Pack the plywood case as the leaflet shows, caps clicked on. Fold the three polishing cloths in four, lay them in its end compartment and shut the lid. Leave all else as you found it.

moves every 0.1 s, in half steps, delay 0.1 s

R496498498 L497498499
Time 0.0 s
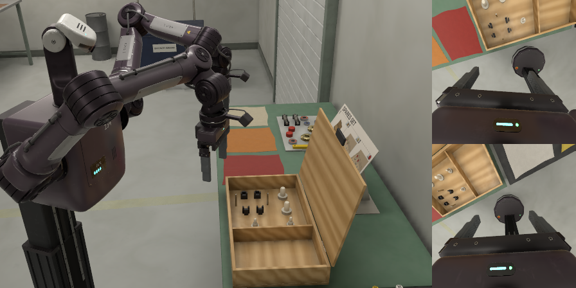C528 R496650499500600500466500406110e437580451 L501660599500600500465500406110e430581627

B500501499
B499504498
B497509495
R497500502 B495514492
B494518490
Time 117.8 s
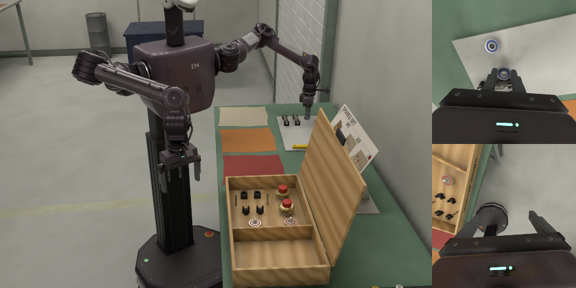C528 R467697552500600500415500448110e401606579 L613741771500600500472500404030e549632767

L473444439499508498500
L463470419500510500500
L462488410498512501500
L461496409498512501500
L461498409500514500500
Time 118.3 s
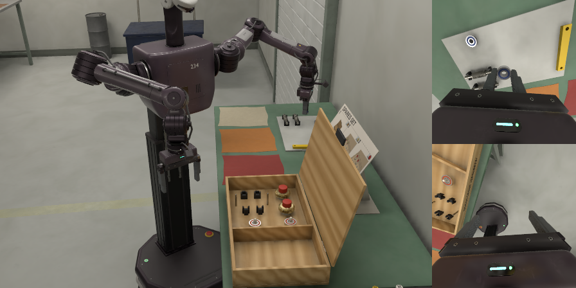C528 R467697552500600500415500448110e401606579 L606728753500600500464500407030e540627771

L461496409500514500500e508510497
L458496408498514501500
L458498408498516501500
L461498409500518500500
L461498409500518500500
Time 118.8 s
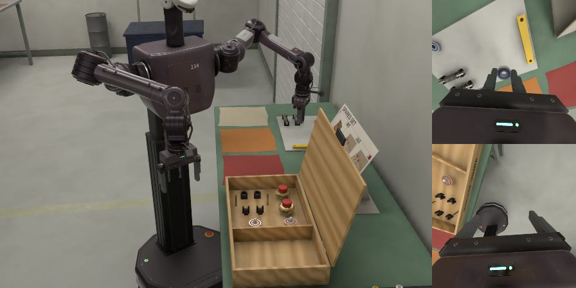C528 R467697552500600500415500447110e401606579 L595728727500600500452500412030e542628770

L459496410500518500500
L459496410498518501500e545520474
L462496410498518501500e553512464
L461496409500518500500e562508452
L458498408500518500500
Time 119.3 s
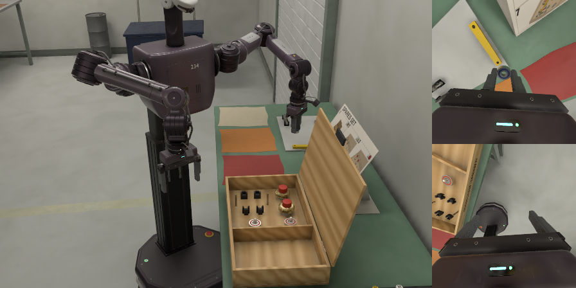C528 R467697552500600500415500447110e401606579 L585727702500600500437500422030e554631763

L458498408500520500500
L459498410500520500500
L459498412500520500500
L458496411498522501500
L459498410497522499500
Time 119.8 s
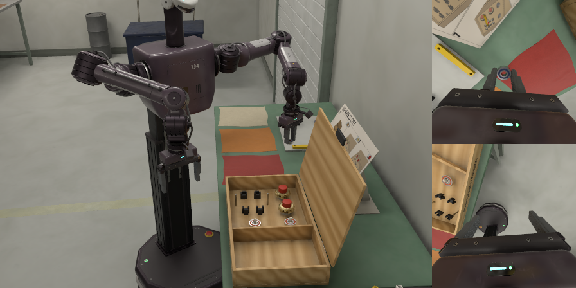C528 R467697552500600500415500447110e401606579 L574727676500600500424500435030e571638746

L459498410499522498500
L459498410500522500500e539522393
L463498408500522500500e530512386
L469496406499522498500e521502387
L472498407500520500500e512494388
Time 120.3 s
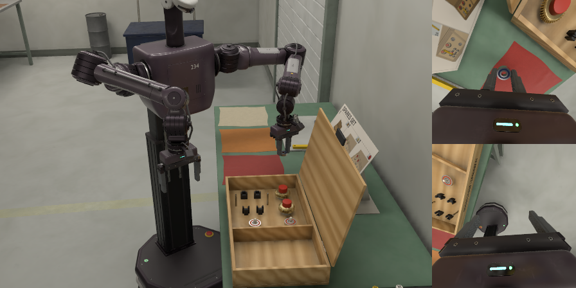C528 R467697552500600500415500447110e401606579 L564727650500600500412500453030e582645719

L475498405500520500500e504478386
Re504502500 L481500406498520501500e494464390
Re504502500 L488498403497518499500e485458394
L493498403499518498500e474454391
L496498403500516500500e467462400
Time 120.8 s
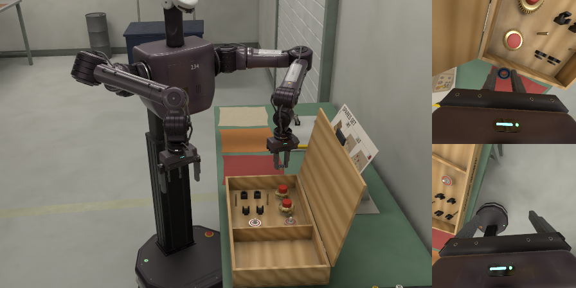C528 R467697552500600500415500448110e401606579 L559727623500600500404500471030e583638689

L500498403498516501500e464486409
L500500403497516499500e459502412
L500500403499514498500e451504411
L499502406500514500500e442508411
L500500403498514501500e430510412
